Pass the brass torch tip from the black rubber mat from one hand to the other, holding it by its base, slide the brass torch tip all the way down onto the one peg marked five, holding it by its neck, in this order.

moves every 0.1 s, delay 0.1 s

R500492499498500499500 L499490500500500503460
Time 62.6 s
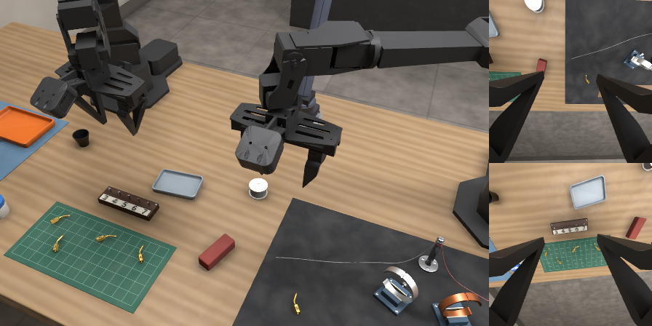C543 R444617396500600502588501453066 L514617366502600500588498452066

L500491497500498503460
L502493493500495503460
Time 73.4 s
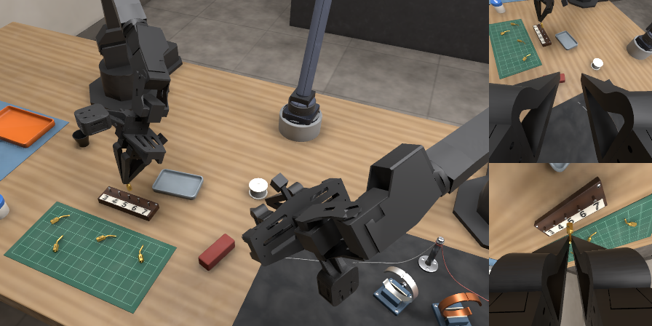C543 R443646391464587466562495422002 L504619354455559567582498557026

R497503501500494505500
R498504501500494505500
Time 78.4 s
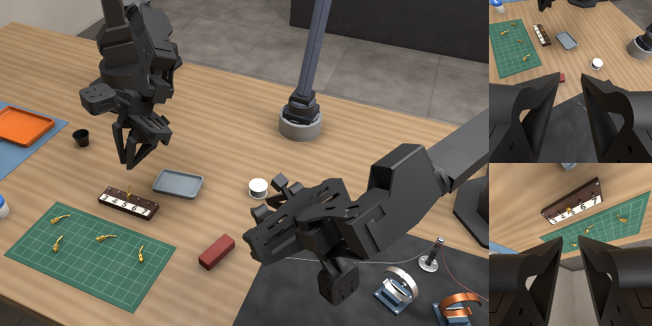C543 R444635393461585464567500426019 L504619354455559567582498557026

R504478497
hold
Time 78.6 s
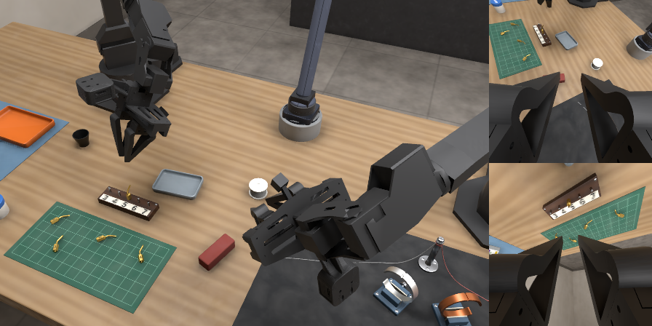C543 R444631394461585464567499426019 L504619354455559567582498557026

hold
hold
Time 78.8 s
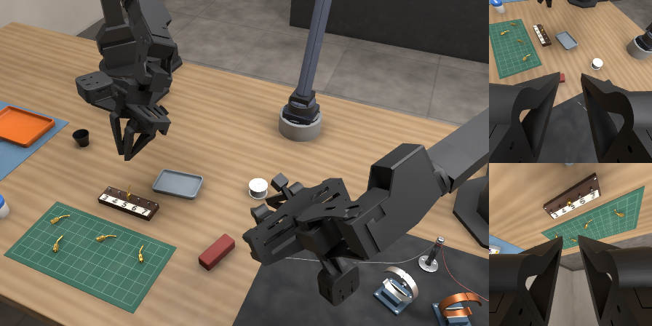C543 R444631394461585464567500426019 L504619354455559567582498557026

hold
hold
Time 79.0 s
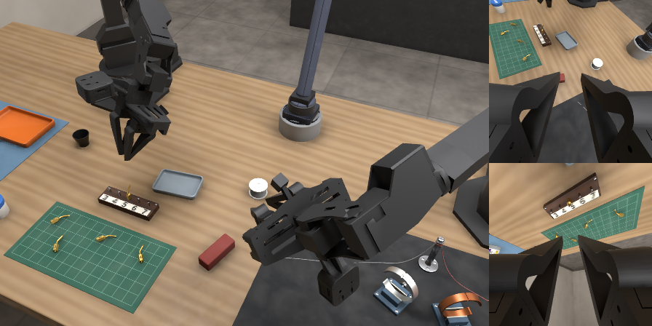C543 R444631394461585464567500426019 L504619354455559567582498557026

hold
hold
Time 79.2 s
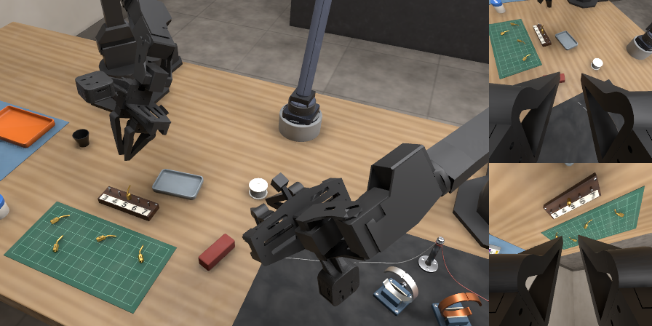C543 R444631394461585464567500426019 L504619354455559567582498557026

hold
hold
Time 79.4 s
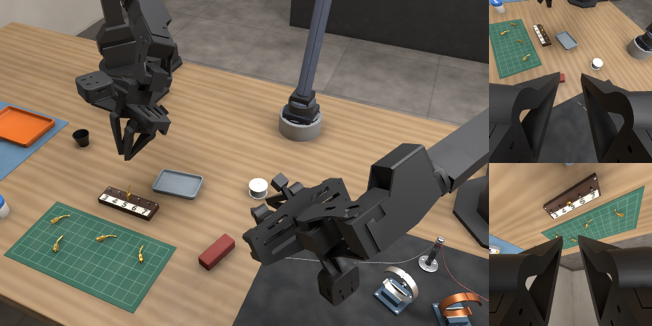C543 R444631394461585464567500426019 L504619354455559567582498557026

done
